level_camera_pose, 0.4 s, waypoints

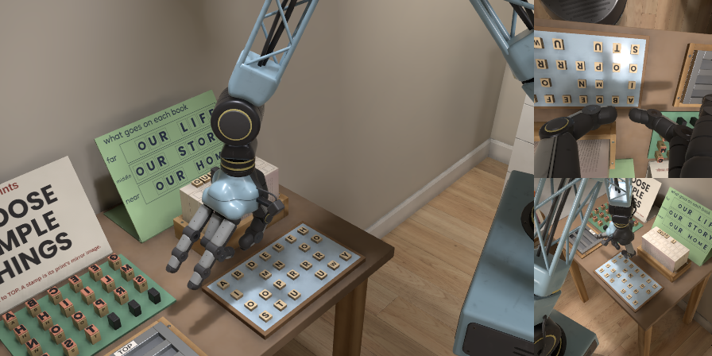R -71 733 850, -5 100 -6, -71 -8 -70, 17, tips 0 -21 158, 30 125 157, 0 19 160, -30 124 157. Camera 1608, -1 56 83, 100 2 0
R482683463495600494429492430017t500500500i500500500m500500500r500500500

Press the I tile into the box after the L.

R482697453495600495430493429018r500500501
